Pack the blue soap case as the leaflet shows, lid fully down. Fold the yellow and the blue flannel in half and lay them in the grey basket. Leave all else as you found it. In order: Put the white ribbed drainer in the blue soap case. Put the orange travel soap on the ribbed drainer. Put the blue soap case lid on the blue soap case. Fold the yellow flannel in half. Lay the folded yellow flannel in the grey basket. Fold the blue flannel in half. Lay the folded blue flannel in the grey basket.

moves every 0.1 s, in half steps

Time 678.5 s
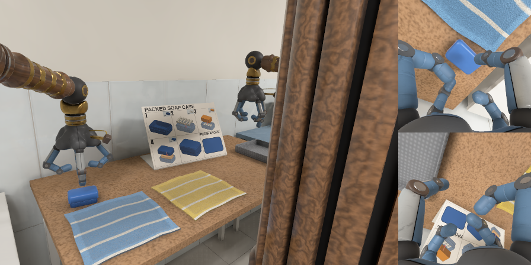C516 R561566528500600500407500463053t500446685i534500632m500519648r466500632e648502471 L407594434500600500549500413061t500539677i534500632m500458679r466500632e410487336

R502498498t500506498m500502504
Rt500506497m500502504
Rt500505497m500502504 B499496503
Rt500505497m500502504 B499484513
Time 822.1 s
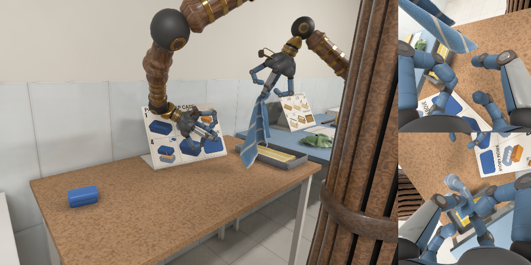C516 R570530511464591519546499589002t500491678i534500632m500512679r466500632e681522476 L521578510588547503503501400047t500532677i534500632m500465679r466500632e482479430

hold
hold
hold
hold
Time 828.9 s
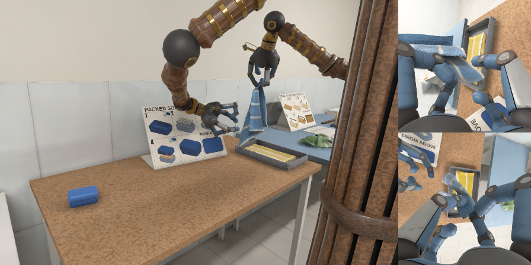C516 R572521546498589546600498509002t500491678i534500632m501512679r466500632e662508491 L547570538591537516502535406047t500532677i534500632m500465679r466500632e489491436

hold
R503500497
hold
hold
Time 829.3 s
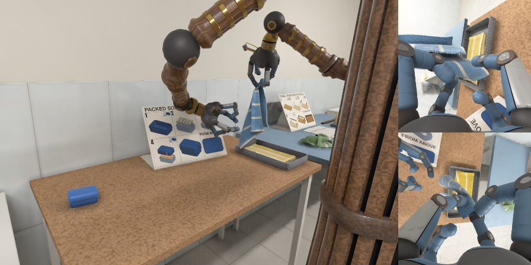C516 R572521547498589546600498509002t500491678i534500632m501512679r466500632e662508491 L547570538591537516502535406047t500532677i534500632m500465679r466500632e489491436

hold
hold
hold
hold
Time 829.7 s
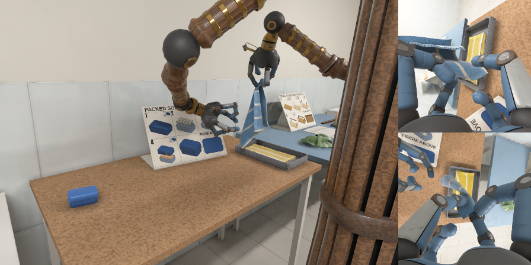C516 R572521547498589546600498509002t500491678i534500632m501512679r466500632e662508491 L547570538591537516502535406047t500532677i534500632m500465679r466500632e489491436

hold
hold
hold
hold
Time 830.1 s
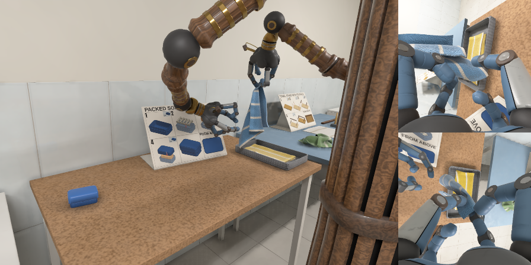C516 R572521547498589546600498509002t500491678i534500632m501512679r466500632e662508491 L547570538591537516502535406047t500532677i534500632m500465679r466500632e489491436

hold
hold
hold
hold
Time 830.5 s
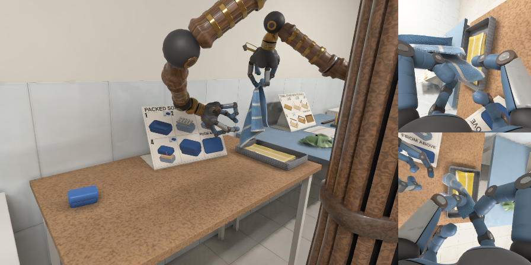C516 R572521547498589546600498509002t500491678i534500632m501512679r466500632e662508491 L547570538591537516502535406047t500532677i534500632m500465679r466500632e489491436

hold
hold
hold
hold
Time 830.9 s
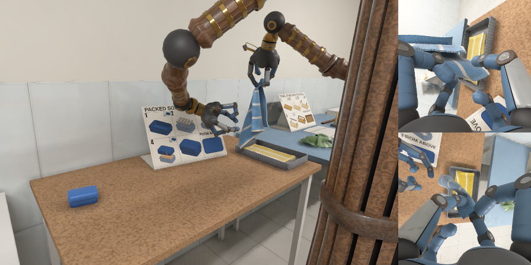C516 R572521547498589546600498509002t500491678i534500632m501512679r466500632e662508491 L547570538591537516502535406047t500532677i534500632m500465679r466500632e489491436

hold
hold
hold
hold
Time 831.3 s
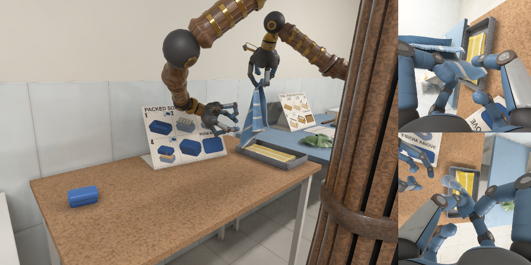C516 R572521547498589546600498509002t500491678i534500632m501512679r466500632e662508491 L547570538591537516502535406047t500532677i534500632m500465679r466500632e489491436

hold
hold
hold
hold
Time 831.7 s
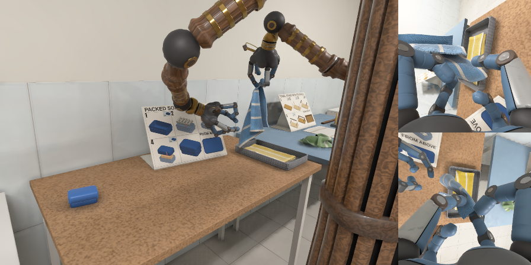C516 R572521547498589546600498509002t500491678i534500632m501512679r466500632e662508491 L547570538591537516502535406047t500532677i534500632m500465679r466500632e489491436

hold
hold
hold
hold
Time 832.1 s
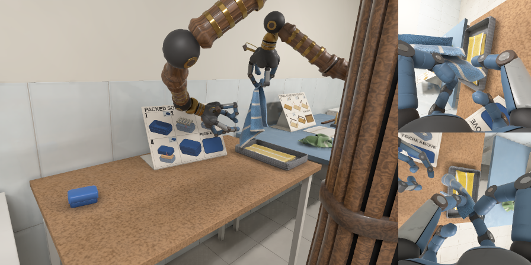C516 R572521547498589546600498509002t500491678i534500632m501512679r466500632e662508491 L547570538591537516502535406047t500532677i534500632m500465679r466500632e489491436

hold
hold
hold
hold
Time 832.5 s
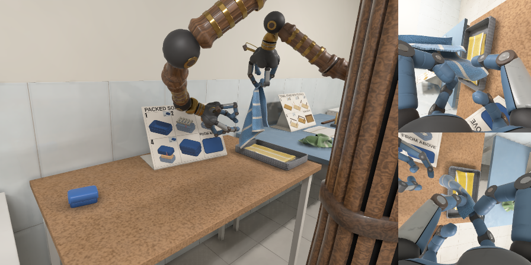C516 R572521547498589546600498509002t500491678i534500632m501512679r466500632e662508491 L547570538591537516502535406047t500532677i534500632m500465679r466500632e489491436

hold
hold
hold
hold
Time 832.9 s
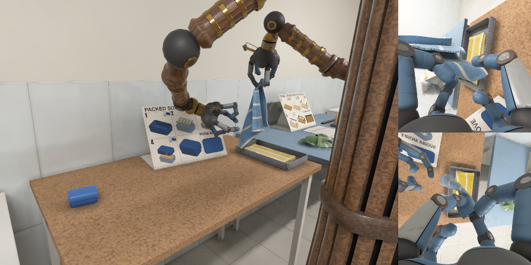C516 R572521547498589546600498509002t500491678i534500632m501512679r466500632e662508491 L547570538591537516502535406047t500532677i534500632m500465679r466500632e489491436

hold
hold
hold
hold
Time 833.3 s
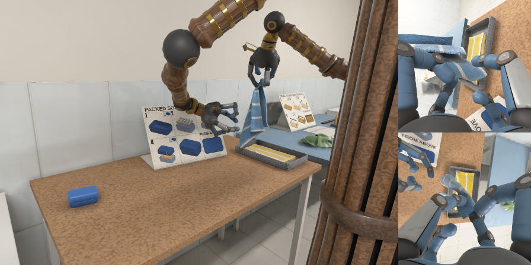C516 R572521547498589546600498509002t500491678i534500632m501512679r466500632e662508491 L547570538591537516502535406047t500532677i534500632m500465679r466500632e489491436

hold
hold
hold
hold
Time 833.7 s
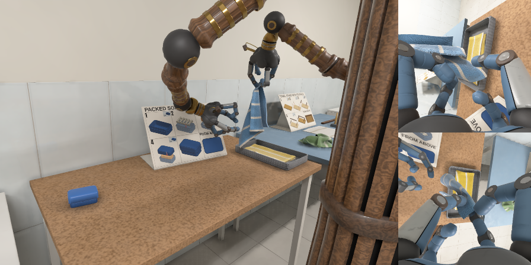C516 R572521547498589546600498509002t500491678i534500632m501512679r466500632e662508491 L547570538591537516502535406047t500532677i534500632m500465679r466500632e489491436

hold
hold
hold
hold
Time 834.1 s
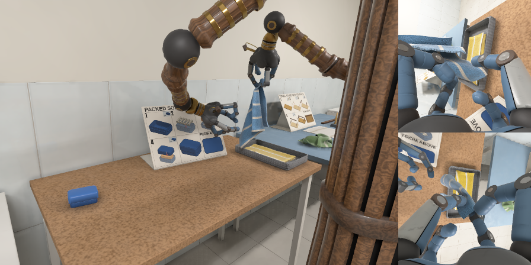C516 R572521547498589546600498509002t500491678i534500632m501512679r466500632e662508491 L547570538591537516502535406047t500532677i534500632m500465679r466500632e489491436

hold
hold
hold
hold
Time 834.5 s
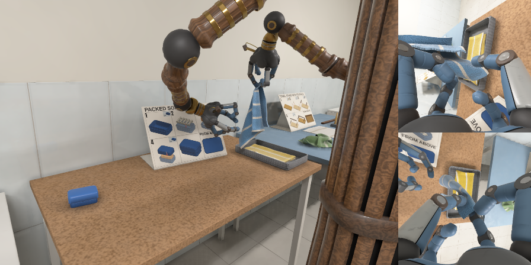C516 R572521547498589546600498509002t500491678i534500632m501512679r466500632e662508491 L547570538591537516502535406047t500532677i534500632m500465679r466500632e489491436

hold
hold
hold
hold
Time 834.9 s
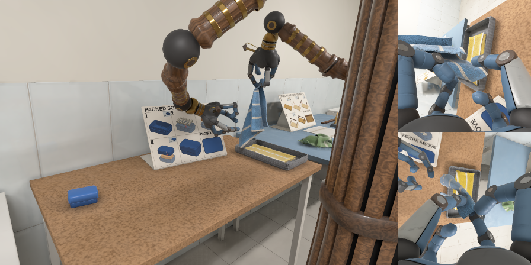C516 R572521547498589546600498509002t500491678i534500632m501512679r466500632e662508491 L547570538591537516502535406047t500532677i534500632m500465679r466500632e489491436

L525504495498494498500
L550510493493488495500
L562512493490484494500e520522477
L558510492491484496500e516516478
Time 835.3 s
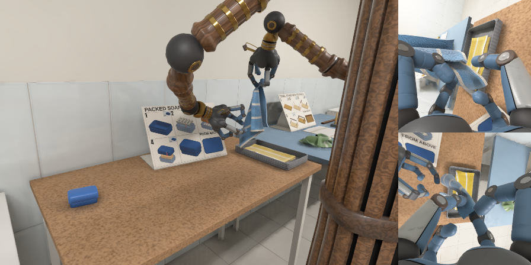C516 R572521547498589546600498509002t500491678i534500632m501512679r466500632e662508491 L555572537591536521510530405047t500532677i534500632m500465679r466500632e492494432

L554510494493488495500e514514487
L551508499497492497500e508510498
L546506502498496498500e497498513
L540504506e489488525
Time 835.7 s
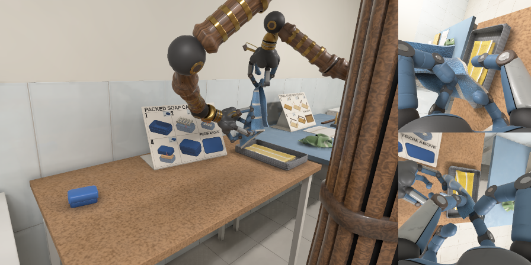C516 R572521547498589546600498509002t500491678i534500632m501512679r466500632e662508491 L567574538590534526517526405047t500532677i534500632m500465679r466500632e493495431

L536502507e494494522
L533502503e501504514
L520498500e504504507
L508496498e503502503
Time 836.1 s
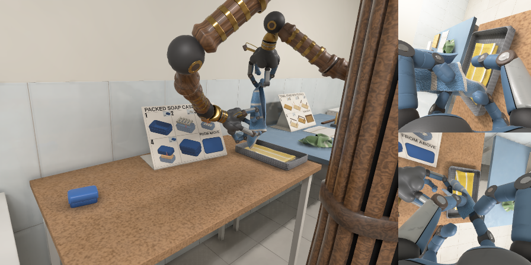C516 R572521547498589546600498509002t500491678i534500632m501512679r466500632e662508491 L573575539590534526517526405047t500532677i534500632m500465679r466500632e492495434

Le502502502
hold
hold
hold
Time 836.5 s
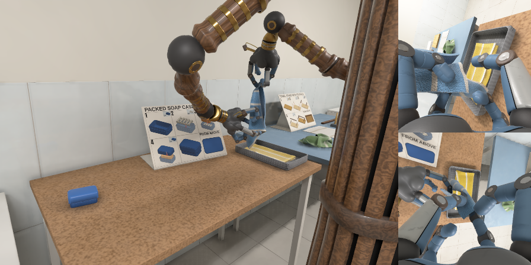C516 R572521547498589546600498509002t500491678i534500632m501512679r466500632e662508491 L572575539590534526517526405047t500532677i534500632m500465679r466500632e492495434

hold
hold
hold
hold
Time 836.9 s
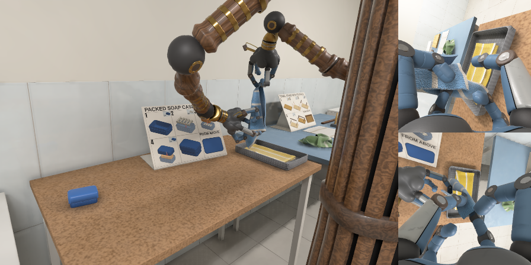C516 R572521547498589546600498509002t500491678i534500632m501512679r466500632e662508491 L573575539590534526517526405047t500532677i534500632m500465679r466500632e493495434

hold
hold
hold
hold
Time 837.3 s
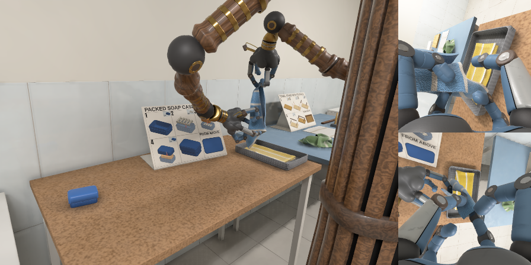C516 R572521547498589546600498509002t500491678i534500632m501512679r466500632e662508491 L572575539590534526517526405047t500532677i534500632m500465679r466500632e493495434

hold
hold
hold
hold
hold
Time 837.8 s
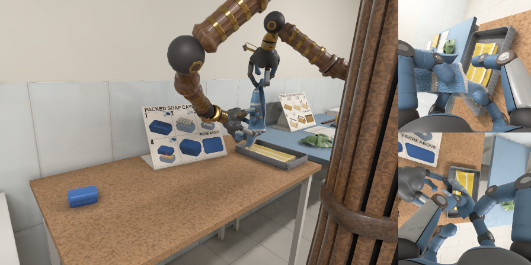C516 R572521547498589546600498509002t500491678i534500632m501512679r466500632e662508491 L572575539590534526517526405047t500532677i534500632m500465679r466500632e493495434

hold
hold
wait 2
Lt500498500m500503500
Lt500494504m500507501
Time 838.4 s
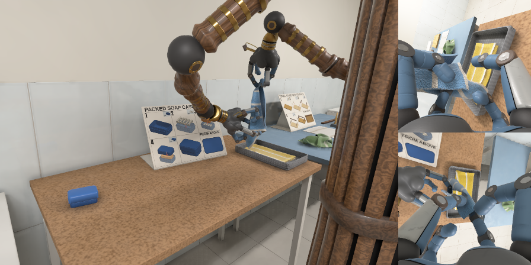C516 R572521547498589546600498509002t500491678i534500632m501512679r466500632e662508491 L572575539590534526517526405046t500531677i534500632m500465679r466500632e493495434

hold
Lt500494504m500507501
Lt500493502m500507500
Lt500490500m500507500
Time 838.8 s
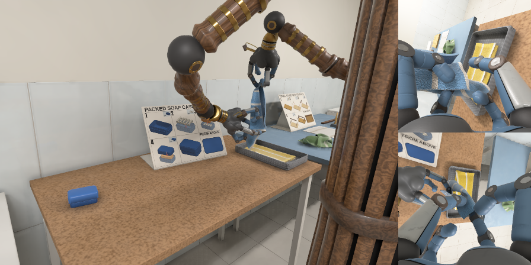C516 R572521547498589546600498509002t500491678i534500632m501512679r466500632e662508491 L572575539590534526517526405033t500525682i534500632m500472680r466500632e493495434

Lt500486497m500507500
Lt500487495m500507500
Lt500491496m500507500
Lm500507499
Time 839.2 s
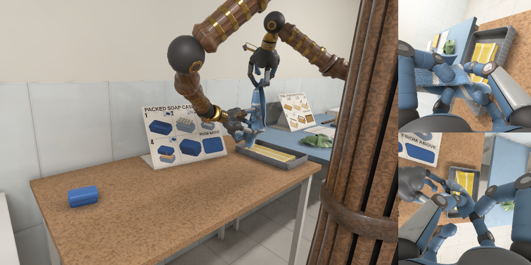C516 R572521547498589546600498509002t500491678i534500632m501512679r466500632e662508491 L572575539590534526517526405008t500509678i534500632m500481680r466500632e493495434

Lt500498499m500508498
Lm500510497
Lm500510496
hold
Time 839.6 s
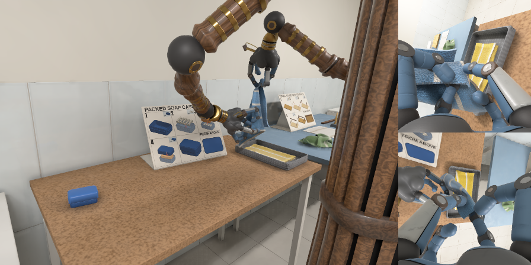C516 R572521547498589546600498509002t500491678i534500632m501512679r466500632e662508491 L572575539590534526517526405002t500508678i534500632m500487680r466500632e493495434

hold
hold
hold
hold
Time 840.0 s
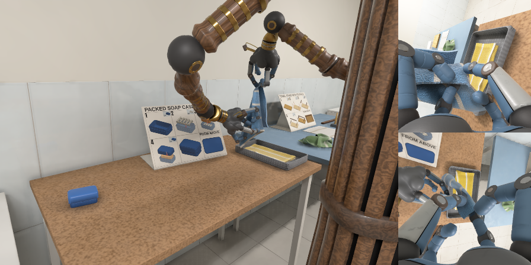C516 R572521547498589546600498509002t500491678i534500632m501512679r466500632e662508491 L572575539590534526517526405002t500509678i534500632m500487680r466500632e493495434

hold
hold
hold
hold
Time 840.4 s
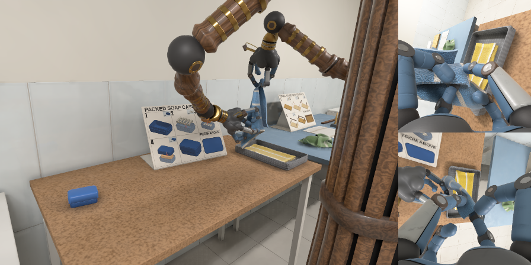C516 R572521547498589546600498509002t500491678i534500632m501512679r466500632e662508491 L572575539590534526517526405002t500509678i534500632m500487680r466500632e493495434

hold
hold
hold
R507500496498502502500 L497498507501504506500
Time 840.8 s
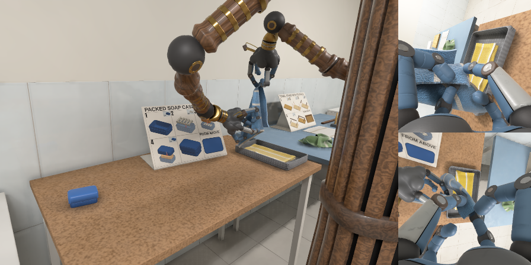C516 R572521547498589546600498509002t500491678i534500632m501512679r466500632e662508491 L572575539590534526517526405002t500509678i534500632m500487680r466500632e493495434

R513500493497504505500 L492494520503508512500
R519502492497506507500 L488490531501512516500
R523504493496508509500 L487486535502514520500e470458568
R525506493496510509500 L488484537503514522500e470452572
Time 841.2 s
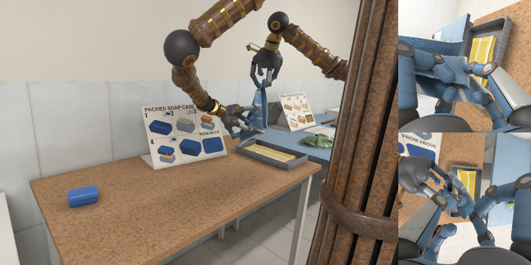C516 R575522545495590544600503504002t500491678i534500632m501512679r466500632e665511489 L570574545588544519506529404002t500509678i534500632m500488679r466500632e488489445

R527504490496510509500 L487484535503514522500e474452571
R526504488495508507500 L487486535503516522500e481454572
R524504489495508507500 L487486535503516522500e485454573
R525504491495508507500 L489482535503514522500e487450570
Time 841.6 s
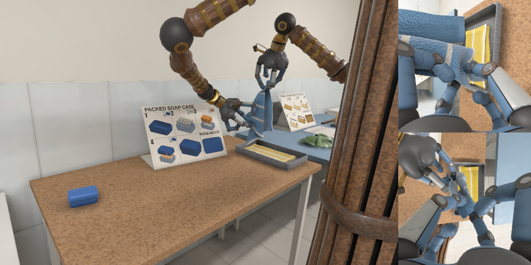C516 R580524544493591541600509498002t500491678i534500632m501512679r466500632e669515485 L566572553581558510490530405002t500509678i534500632m500488679r466500632e483478460

R525506491496508509500 L491478533503514522500e490448568
R525506491496510509500 L492476530503514522500e494446569
R524504489495508507500 L494474530505516522500e496444568
R524504489495508507500 L496470529505516522500
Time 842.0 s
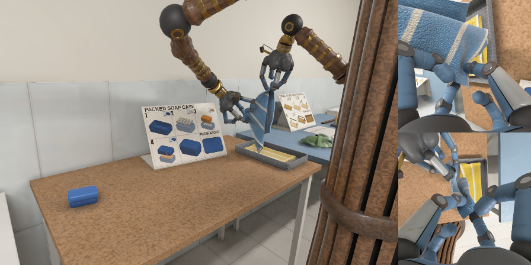C516 R585525542489592538598515491002t500491678i534500632m502512679r466500632e672518481 L564567560571570502474529408002t500509678i534500632m500488679r466500632e481466474

R525506491496508509500 L496468529503514522500
R525506491496508509500 L500462527503514522500
R524506489495508507500 L503460524503516522500
R524504489495508507500 L503458522503516522500
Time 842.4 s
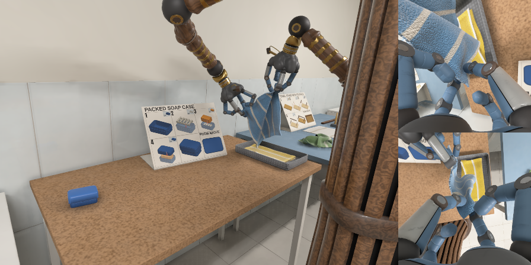C516 R589527540485592536596521484002t500491678i534500632m502512679r466500632e676521476 L563560567559581496459526412002t500509678i534500632m500488679r466500632e481452487

R527504490496510509500 L504456520503516522500e515430562
R527506490496510509500 L508454517503516522500
R524506489495508507500 L510452516503516522500
R525504491495508507500 L513452512501516522500
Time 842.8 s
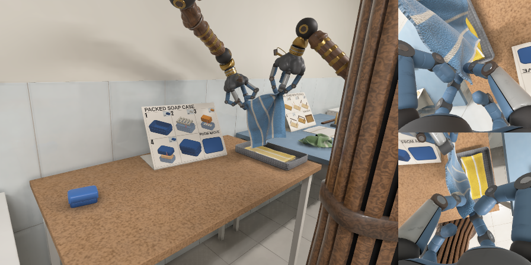C516 R594528539482593533594527477002t500491678i534500632m502512679r466500632e679524471 L563551571544589492445520419002t500510678i534500632m499488679r466500632e484436499

R525504491496508509500 L514450509501514522500
R525506491496508509500 L520448506503514522500e531430549
R524506489496508509500 L521446504503516522500e535432548
R524504489496508509500e517506482 L523446501503516522500e539434547
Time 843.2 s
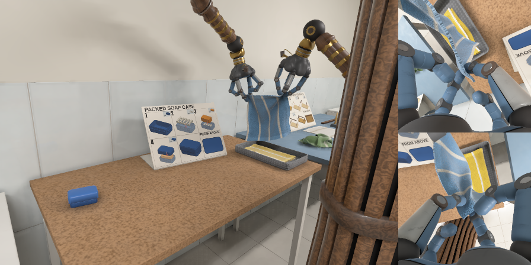C516 R599530537477592531590532470002t500491678i534500632m502512679r466500632e682527465 L566541573527596489434511426002t500510678i534500632m499488679r466500632e490421509

R524506489495508507500 L526448498502516520500e542440544
R521506491495508507500 L523458495502514518500e536450533
R515502493 L520466496501510514500
R507500496498502502500 L509482496
